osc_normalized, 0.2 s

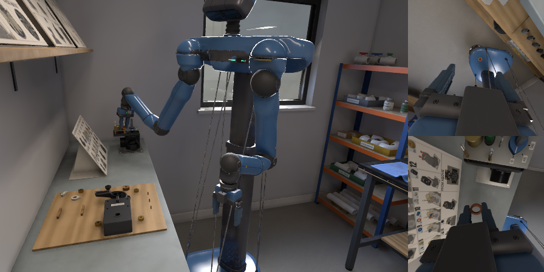R 161 -727 1073, 4 -24 -97, -99 14 -8, 27. L 300 234 940, 0 0 -100, 0 -100 0, 94. Base. Camera 1028 761 1541, -71 -64 -30, -68 73 4

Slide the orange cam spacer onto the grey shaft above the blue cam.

[-0.207, -0.184, 0.076, 0.023, 0.025, -0.002, 1.00, 0.000, 0.000, 0.000, 0.000, 0.000, 0.000, -1.00, 0.000, 0.000, 0.000]
